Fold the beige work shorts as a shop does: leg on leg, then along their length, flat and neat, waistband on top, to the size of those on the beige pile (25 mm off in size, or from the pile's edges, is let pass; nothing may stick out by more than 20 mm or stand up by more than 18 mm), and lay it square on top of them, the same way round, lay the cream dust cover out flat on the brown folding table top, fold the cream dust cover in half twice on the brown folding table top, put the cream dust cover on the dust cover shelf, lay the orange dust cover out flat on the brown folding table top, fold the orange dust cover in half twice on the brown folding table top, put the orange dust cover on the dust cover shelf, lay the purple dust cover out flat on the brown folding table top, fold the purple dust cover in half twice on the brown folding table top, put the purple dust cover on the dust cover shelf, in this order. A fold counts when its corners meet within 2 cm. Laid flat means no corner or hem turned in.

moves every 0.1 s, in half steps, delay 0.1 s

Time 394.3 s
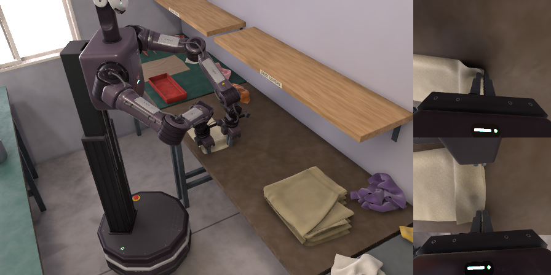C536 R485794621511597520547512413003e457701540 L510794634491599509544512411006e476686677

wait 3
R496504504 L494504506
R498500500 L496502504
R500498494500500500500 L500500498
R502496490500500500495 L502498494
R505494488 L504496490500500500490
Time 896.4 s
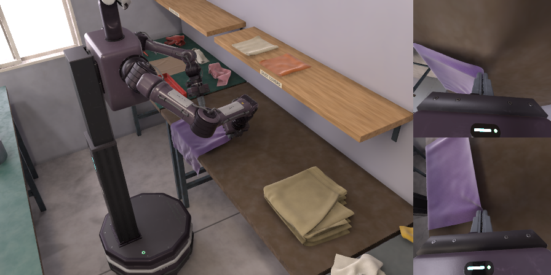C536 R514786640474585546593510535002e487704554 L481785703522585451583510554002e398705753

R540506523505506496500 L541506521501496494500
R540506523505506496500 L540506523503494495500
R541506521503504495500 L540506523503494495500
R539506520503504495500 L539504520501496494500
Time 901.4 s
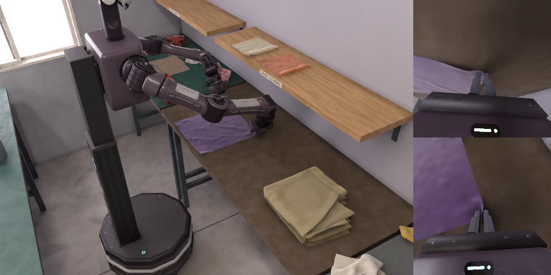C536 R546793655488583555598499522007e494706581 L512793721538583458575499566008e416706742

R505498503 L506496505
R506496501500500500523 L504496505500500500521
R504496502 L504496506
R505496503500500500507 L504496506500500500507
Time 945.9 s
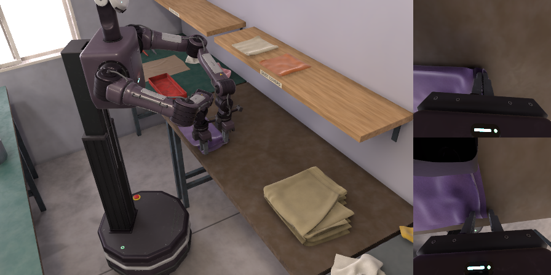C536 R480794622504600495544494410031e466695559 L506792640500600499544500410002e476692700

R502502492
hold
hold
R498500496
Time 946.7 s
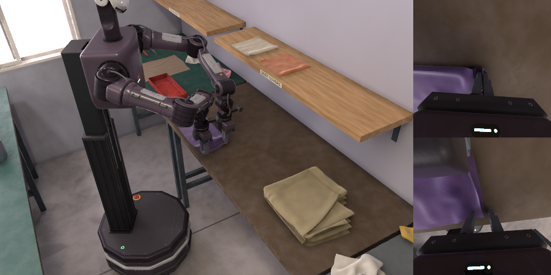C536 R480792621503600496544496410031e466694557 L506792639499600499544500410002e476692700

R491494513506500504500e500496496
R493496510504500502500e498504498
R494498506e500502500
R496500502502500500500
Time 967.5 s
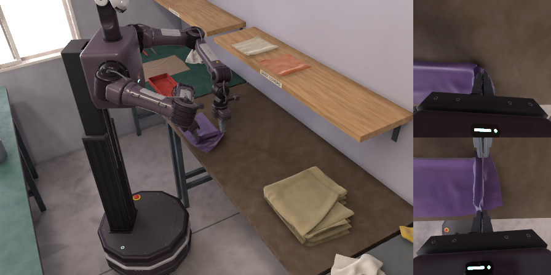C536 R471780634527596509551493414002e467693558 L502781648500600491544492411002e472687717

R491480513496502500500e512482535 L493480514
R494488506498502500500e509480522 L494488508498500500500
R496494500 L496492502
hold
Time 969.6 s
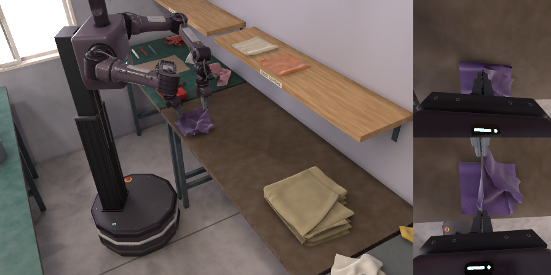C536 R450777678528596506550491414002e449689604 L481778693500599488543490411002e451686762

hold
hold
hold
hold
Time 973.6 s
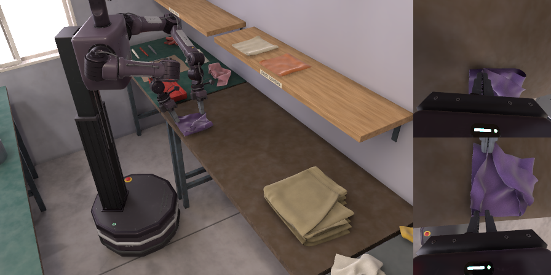C536 R444790686538592486553466422013e447692639 L477790701509595470541469414002e438692780

R490496509
R492496508500500500506
R492494508
R492494508500500500506
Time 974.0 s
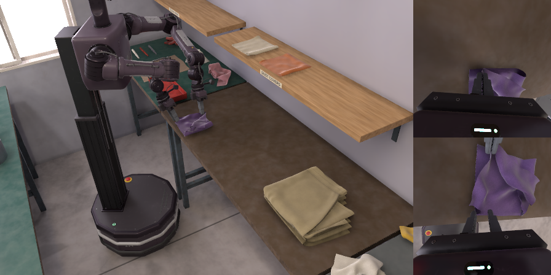C536 R442790688538592486553467422026e447693641 L477790701509595470541469414002e438692780

R492496506
R490496507
R490496509e497494514
R492494508e499488514
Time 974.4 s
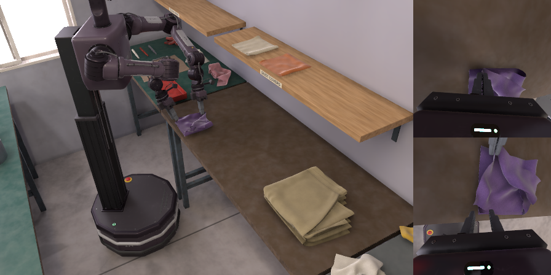C536 R441789690538592486553466422032e446692644 L477790701509595470541469414002e438692780

R492488504504500500500
R494482502506500504500
R498474498512500507500
R498468494519500509508e523470445
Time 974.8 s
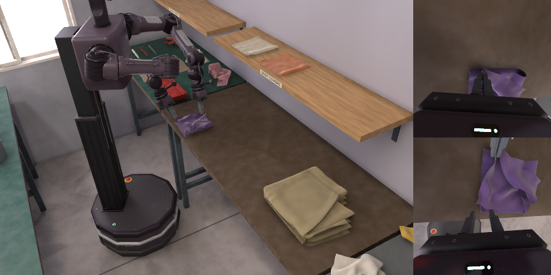C536 R440785691535593491554472421032e448690640 L477790701509595470541469414002e438692780

R503468486522498509500e524464427
R511472477522498507500
R514478471520498507500
R516484471518498505500
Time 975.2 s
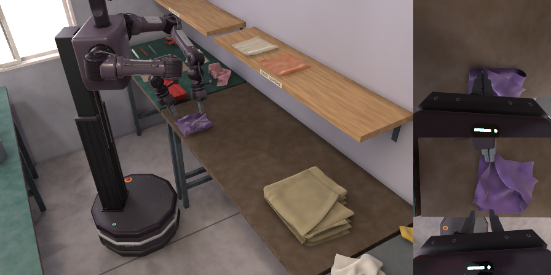C536 R442779687529595507556489418040e452683622 L477790701509595470541469414002e438692780

R513490477514500503500
R507496486508500502500
hold
R498498498
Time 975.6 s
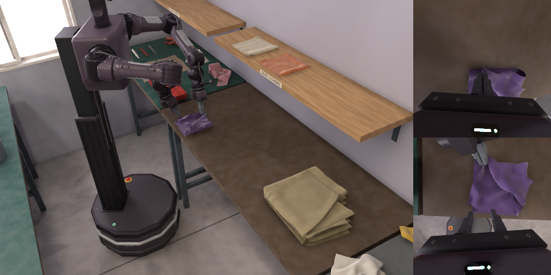C536 R445778684528595514557495418040e452682612 L477790701509595470541469414002e438692780

hold
hold
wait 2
R498500498
R500500496 L498498496
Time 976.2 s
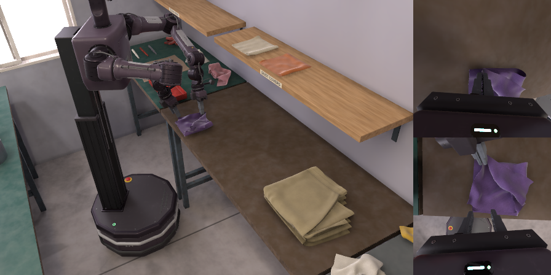C536 R444778684528595514557495418040e452682612 L477790701509595470541469414002e438692780

hold
hold
hold
R500500496500502506506
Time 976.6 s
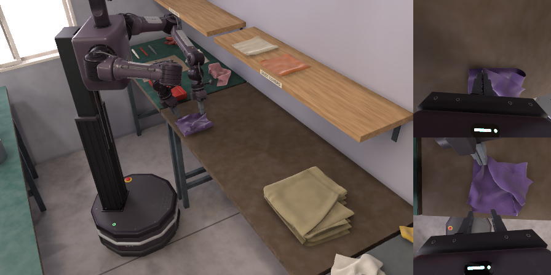C536 R445778683528595514557495418040e452682612 L477790700509595470541469414002e438692780

R504502494497504510517
R507504490495504514500
R511506487493506518530
R511508487491508519500
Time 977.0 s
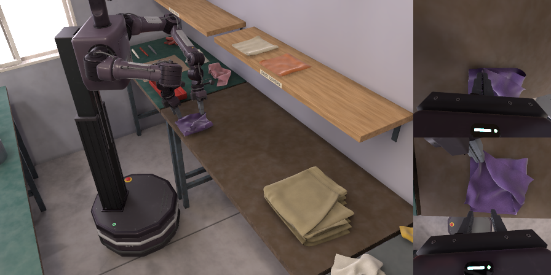C536 R447779682518598509554498416054e452682610 L477790700509595470541469414002e438692780

R509510487491506519532
R509512489493504516500
R508514492497504512507
R504516496498504506500
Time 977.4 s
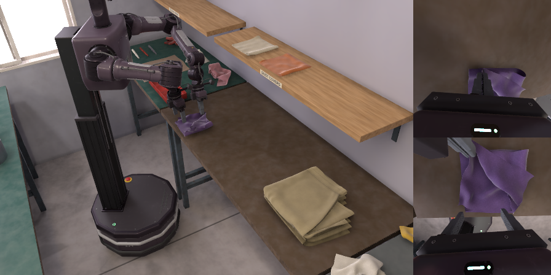C536 R449782680506600503551500414089e452684610 L477790700509595470541469414002e438692780

R502518498498502502500e501504510
R498518500
R498518502
R496518502
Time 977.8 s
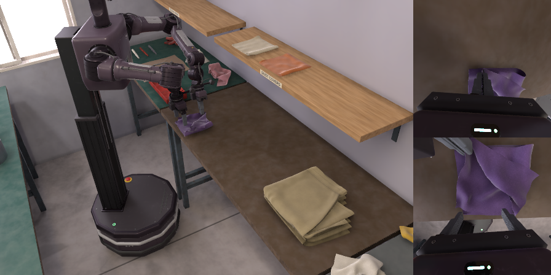C536 R449787680505600502550500413089e451685612 L477790700509595470541469414002e438692780

R496518502
R494518502 L498498498
R494518502
R496516502
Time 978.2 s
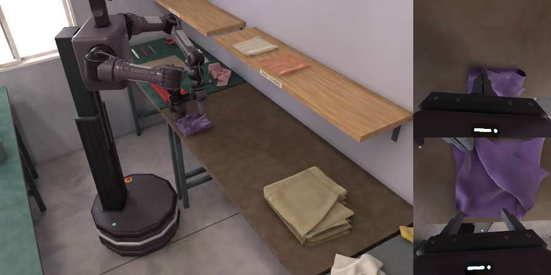C536 R449791681505600502550500413089e451688614 L477790700509595470541469414002e438692780

R496516502
R496514502
R498508500
R498502498
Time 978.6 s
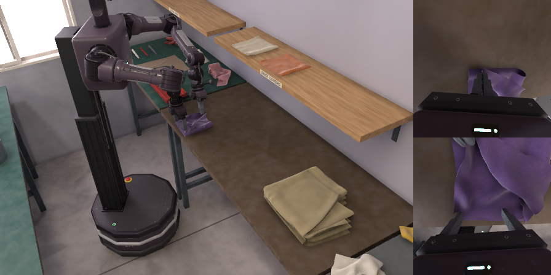C536 R448794681505600502550500413089e451690615 L477790700509595470541469414002e438692780

hold
R498500496
R500500494
R502500492
R501500490
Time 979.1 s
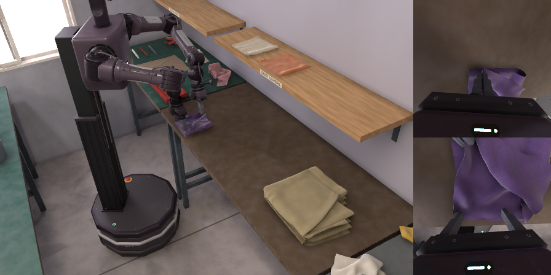C536 R449794681505600502550500413089e451690614 L477790700509595470541469414002e438692780

R501500488
R503500488
R503500490
R501500490
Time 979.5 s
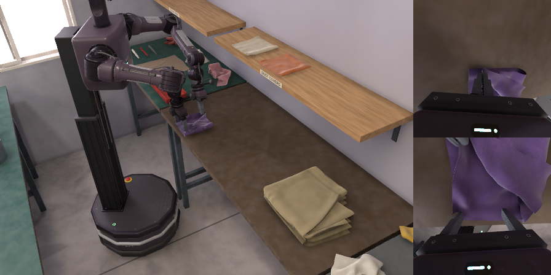C536 R449794679505600502550500413089e451690613 L477790700509595470541469414002e438692780

R501500490
R501500490
R500500492
hold
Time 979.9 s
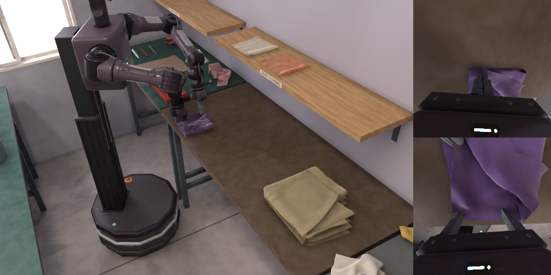C536 R450794677505600502550500413089e451689610 L477790700509595470541469414002e438692780

R498500496
hold
R500494498
R498484498500500500496
R498476500e504482498
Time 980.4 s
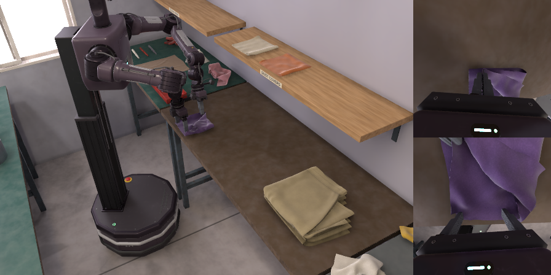C536 R450792677505600502550500413089e451689610 L477790700509595470541469414002e438692780

R498470498502498498489e504476494
R500466496504498494500
R502466492506498492480
R501468488507494488500
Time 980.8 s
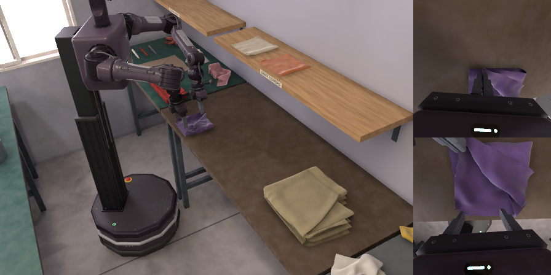C536 R451785676509600505551500414069e451684607 L477790700509595470541469414002e438692780

R501470486509494485500
R499478490507496488500
R500486494504496492500
R500494496502498496500
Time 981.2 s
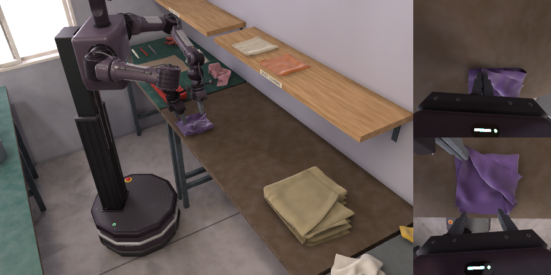C536 R451781674517598510554499416069e450681601 L477790700509595470541469414002e438692780

hold
hold
hold
R506496494500498500500
R517492489500496500494
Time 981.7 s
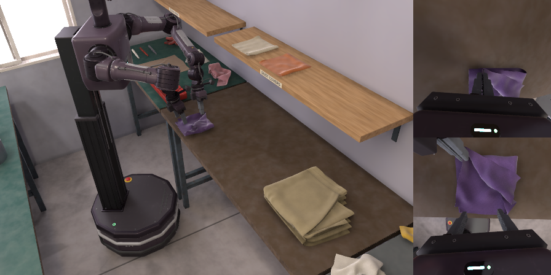C536 R451781674517598511555500416069e450680600 L477790700509595470541469414002e438692780

R527488483500494502500
R535486478498490504490
R537488476500490508500e495476476
R537490478501490510486e495482480
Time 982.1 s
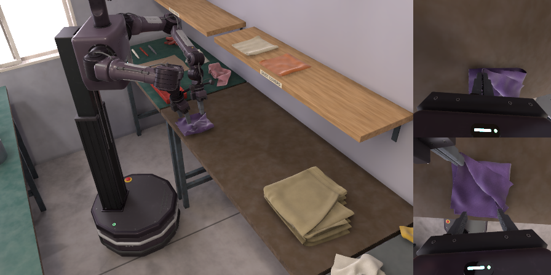C536 R458778670514598511560501420068e449677595 L477790700509595470541469414002e438692780

R539492478501488510500e495488480
R539494478503488510500
R541498478503488512500
R541500478505488516494
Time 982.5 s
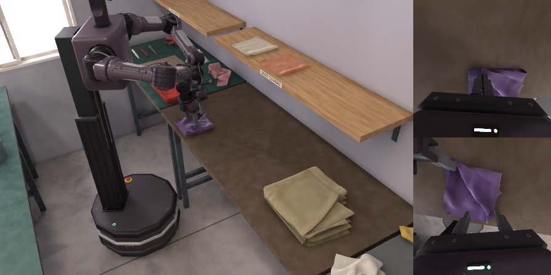C536 R467777665505599513566507425055e448675592 L477790700509595470541469414002e438692780

R539504480507488520500
R539506480511488521494
R539506480513486525500
R537504482513486527500
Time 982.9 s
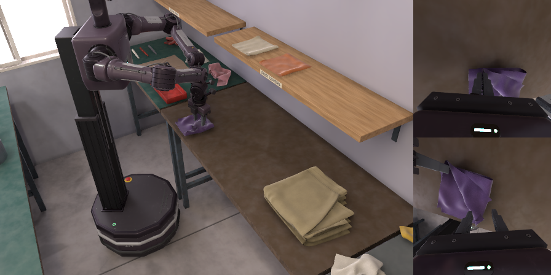C536 R477778661488597520571523433043e448676593 L477790700509595470541469414002e438692780

R533506484513488525500
R529508488513488525500
R522506491511490519500
R514500495509496510500
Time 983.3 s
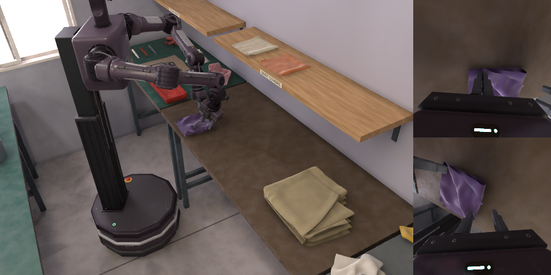C536 R485780658466590527570543444043e451679604 L477790700509595470541469414002e438692780

R504500496504498504500
hold
R496498498
hold
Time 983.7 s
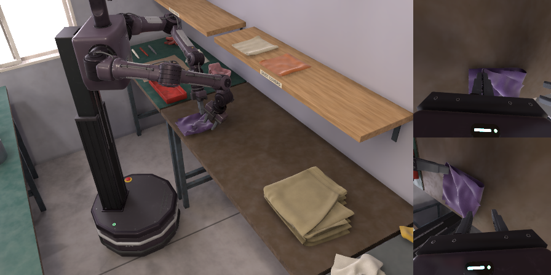C536 R486780658463588529570547446043e451680606 L477790700509595470541469414002e438692780

hold
hold
hold
R496498500
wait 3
R496502498502504504500
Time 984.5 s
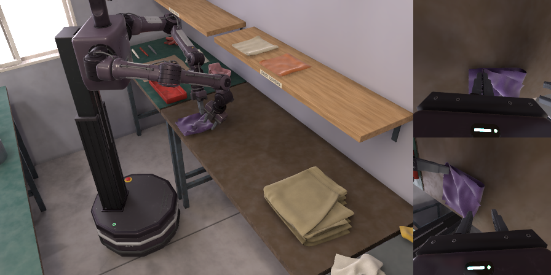C536 R486780658463588529570547446043e451680606 L477790700509595470541469414002e438692780

R496504498506508508495
R496508500511512511500
R494510500515514515490
R492514500515514517500
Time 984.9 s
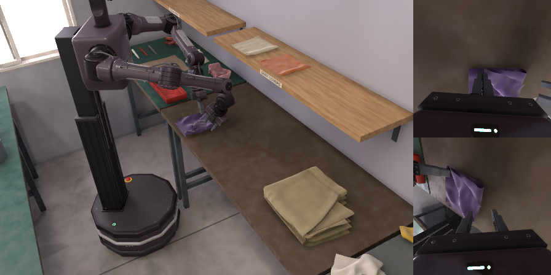C536 R486782658458582539561557444043e451685607 L477790700509595470541469414002e438692780

R494516502515514515486
R492516504515514513500
R490514505515514513496
R490514505515514513500
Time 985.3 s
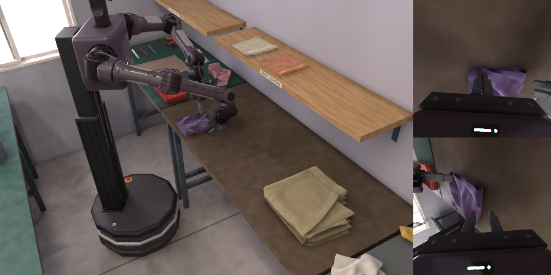C536 R485786659454572552547569446025e450692610 L477790700509595470541469414002e438692780

R490514507513512511500
R489512511510508507500
R489510513506506504500
R487506513
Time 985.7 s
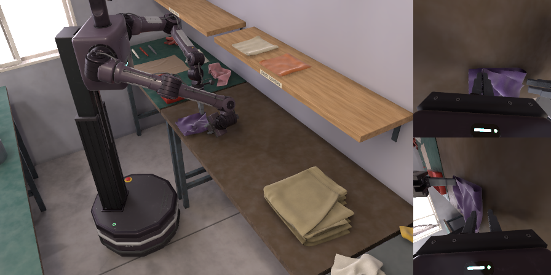C536 R483789661454565561539576448025e448697612 L477790700509595470541469414002e438692780

R485500513
R483498515502500500500
R485498515
R489498511
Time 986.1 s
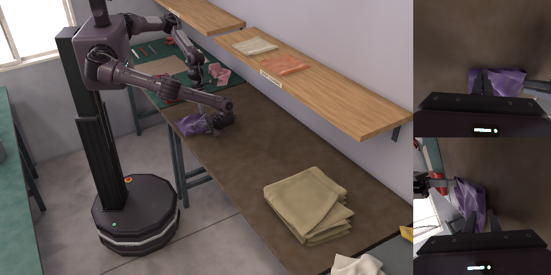C536 R481789665454564561539577449025e448698610 L477790700509595470541469414002e438692780

R490496505
R492498500
hold
hold
hold
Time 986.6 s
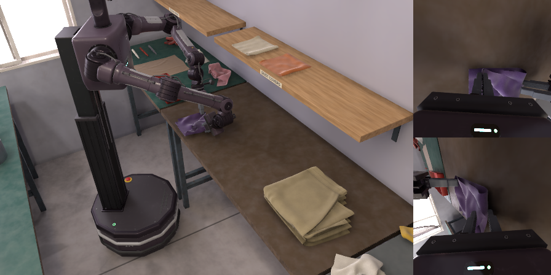C536 R480789665454564561539577449025e448698609 L477790700509595470541469414002e438692780

hold
hold
R494496500
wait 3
R496496496500500500496
R496494496500500500490
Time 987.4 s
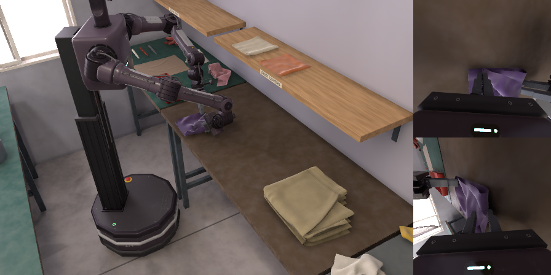C536 R480789665454564561539577449025e448698609 L477790700509595470541469414002e438692780

R496492498
R496492500500500500485
hold
R494496500500500500496
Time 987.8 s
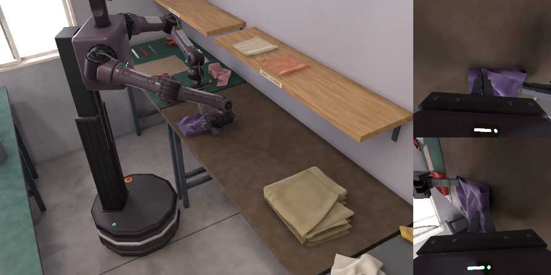C536 R480788665454564561539577449010e448697608 L477790700509595470541469414002e438692780

hold
R494498500
R494498500500500498495
hold
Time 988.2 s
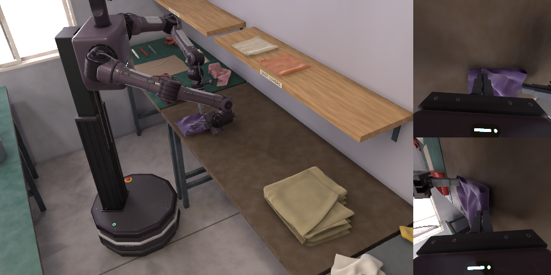C536 R480788666454564561539576449002e448697607 L477790700509595470541469414002e438692780

hold
hold
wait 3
R494494500498498498500
R494488500494498496500
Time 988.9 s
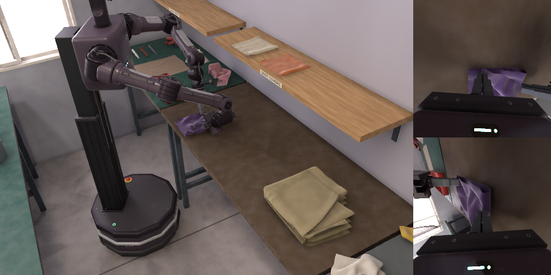C536 R480788666454565561539576449002e448697607 L477790700509595470541469414002e438692780

R490482503490496493500
R488478505485494489500
R486476505483492487500e501468478
R484478507483490485500
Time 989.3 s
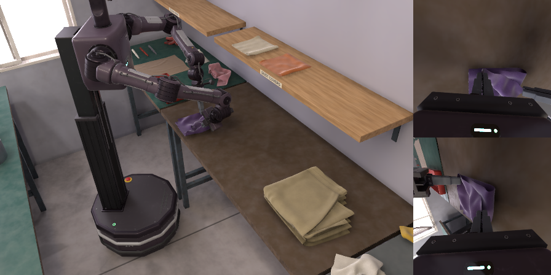C536 R478784667457573553546568443002e448692600 L477790700509595470541469414002e438692780

R484480509483488485500
R484482509485488487500
R486488507489492489500
R490494505494494492500
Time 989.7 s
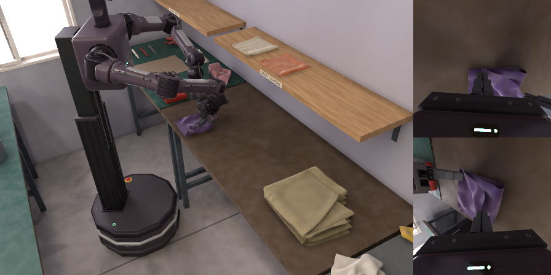C536 R475780669461583540558556440002e449687598 L477790700509595470541469414002e438692780

R494496500
hold
hold
hold
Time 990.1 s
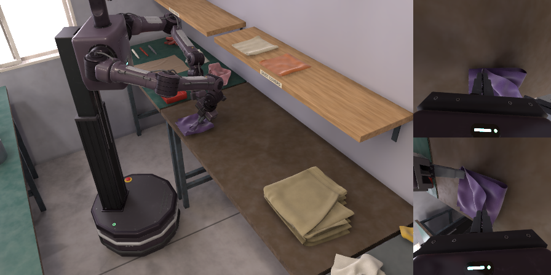C536 R475780669462585538560553440002e449686599 L477790700509595470541469414002e438692780

hold
hold
R498500500498500500500
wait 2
R498498498
